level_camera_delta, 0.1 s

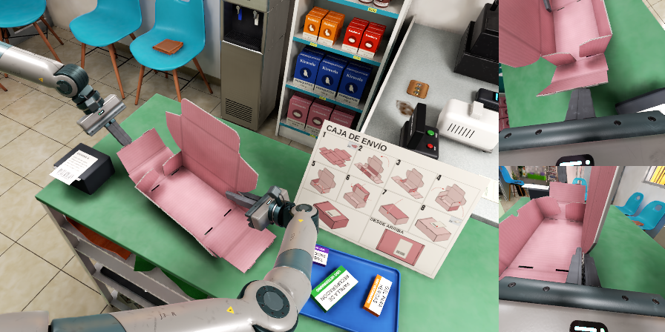R -6 841 632, -71 39 59, 64 1 77, 3. L -308 799 755, 53 83 -17, -63 25 -73, 0. Base. Camera 888, 4 75 66, 100 -6 0

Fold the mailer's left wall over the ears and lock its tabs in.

R499507503498502497497 L521506460499503485500 B500500500
